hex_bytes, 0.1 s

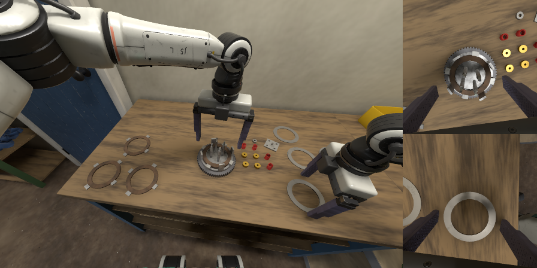R 338 427 162, 0 100 0, -34 0 -94, 121. L 58 337 299, 0 100 0, 97 0 -24, 127. Base. Head 0 46. Camera 455, 0 72 70, 100 0 0

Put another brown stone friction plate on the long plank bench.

8038056F78008008000D48008018E6800800800014800800800800800
